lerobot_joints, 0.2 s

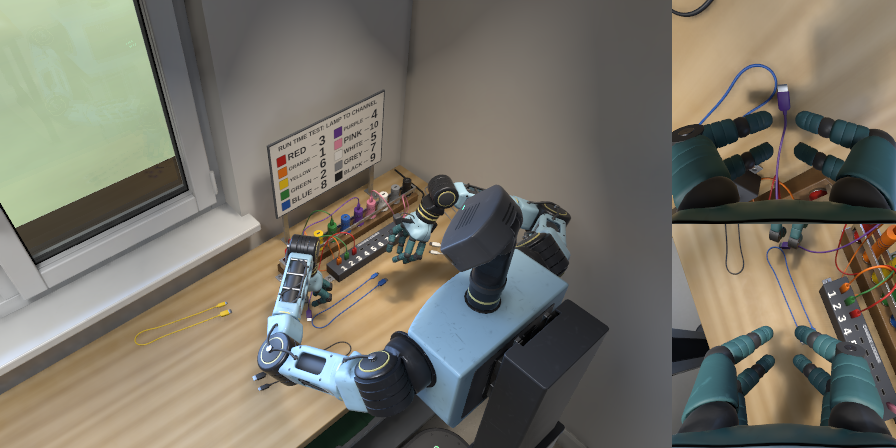R joints 35 59 -31 130 83 -83 74, 409 -145 166, 17 47 -87, 94 -33 0, 21, tips 18 -19 131, 19 19 131, -19 18 131, -19 -19 131. L joints 57 20 -62 80 57 -99 -81, 516 88 41, 0 0 -100, 66 75 0, 19, tips 19 18 109, 19 -18 109, -19 -18 109, -19 18 109. Torso joints 678. Base. Camera -286 624 1294, 56 -44 -70, -64 -77 -2
{"right_j1.pos": 34.6, "right_j2.pos": 58.7, "right_j3.pos": -31.0, "right_j4.pos": 129.6, "right_j5.pos": 82.5, "right_j6.pos": -82.7, "right_j7.pos": 74.5, "right_grip.pos": 19, "right_thumb_x.pos": 18.4, "right_thumb_y.pos": -18.6, "right_thumb_z.pos": 130.7, "right_index_x.pos": 18.6, "right_index_y.pos": 18.9, "right_index_z.pos": 130.9, "right_middle_x.pos": -18.6, "right_middle_y.pos": 18.2, "right_middle_z.pos": 131.0, "right_ring_x.pos": -18.6, "right_ring_y.pos": -18.7, "right_ring_z.pos": 130.6, "left_j1.pos": 57.4, "left_j2.pos": 19.7, "left_j3.pos": -61.8, "left_j4.pos": 80.1, "left_j5.pos": 56.6, "left_j6.pos": -98.5, "left_j7.pos": -81.0, "left_grip.pos": 17, "left_thumb_x.pos": 18.6, "left_thumb_y.pos": 17.5, "left_thumb_z.pos": 109.1, "left_index_x.pos": 18.6, "left_index_y.pos": -17.7, "left_index_z.pos": 108.7, "left_middle_x.pos": -18.6, "left_middle_y.pos": -18.3, "left_middle_z.pos": 108.8, "left_ring_x.pos": -18.6, "left_ring_y.pos": 17.9, "left_ring_z.pos": 108.9, "t1.pos": 677.8, "forward.pos": 0.0, "left.pos": 0.0, "turn_left.pos": 0.0}

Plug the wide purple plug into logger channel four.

{"right_j1.pos": 34.6, "right_j2.pos": 58.7, "right_j3.pos": -31.0, "right_j4.pos": 129.7, "right_j5.pos": 82.5, "right_j6.pos": -82.6, "right_j7.pos": 74.4, "right_grip.pos": 19, "right_thumb_x.pos": 18.4, "right_thumb_y.pos": -19.4, "right_thumb_z.pos": 130.8, "right_index_x.pos": 18.6, "right_index_y.pos": 19.3, "right_index_z.pos": 131.0, "right_middle_x.pos": -18.6, "right_middle_y.pos": 18.2, "right_middle_z.pos": 131.0, "right_ring_x.pos": -18.6, "right_ring_y.pos": -18.8, "right_ring_z.pos": 130.7, "left_j1.pos": 56.2, "left_j2.pos": 20.3, "left_j3.pos": -61.7, "left_j4.pos": 80.8, "left_j5.pos": 55.6, "left_j6.pos": -96.5, "left_j7.pos": -79.8, "left_grip.pos": 17, "left_thumb_x.pos": 18.6, "left_thumb_y.pos": 17.6, "left_thumb_z.pos": 109.2, "left_index_x.pos": 18.6, "left_index_y.pos": -17.9, "left_index_z.pos": 108.8, "left_middle_x.pos": -18.6, "left_middle_y.pos": -18.1, "left_middle_z.pos": 108.6, "left_ring_x.pos": -18.6, "left_ring_y.pos": 17.8, "left_ring_z.pos": 108.6, "t1.pos": 677.7, "forward.pos": 0.1, "left.pos": 0.1, "turn_left.pos": 0.0}
